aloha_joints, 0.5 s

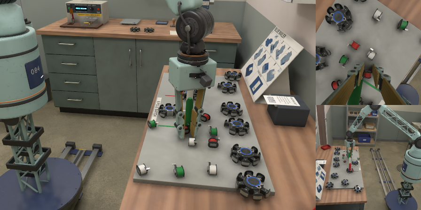R joints 21 56 94 0 30 44, 814 -299 892, 0 0 -100, -90 -43 0, 30. Torso joints 262. Base. Camera 806 -1071 1384, -10 88 -46, 99 12 1
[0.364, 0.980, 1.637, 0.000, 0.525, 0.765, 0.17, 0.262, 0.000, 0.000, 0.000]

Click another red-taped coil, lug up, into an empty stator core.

[0.364, 0.888, 1.643, 0.001, 0.611, 0.764, 0.00, 0.262, 0.000, 0.000, 0.000]
